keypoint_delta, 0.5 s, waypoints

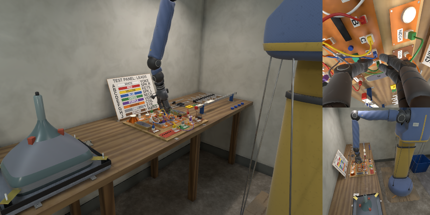R 33 437 1390, 20 94 28, -47 -16 87, 15, tips 0 -20 177, 15 17 178, -15 17 178. Base. Camera 1232, 0 29 96, 100 0 0

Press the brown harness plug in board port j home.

R496484496498500502503502494t500501500i500500500m500500500 B500500500
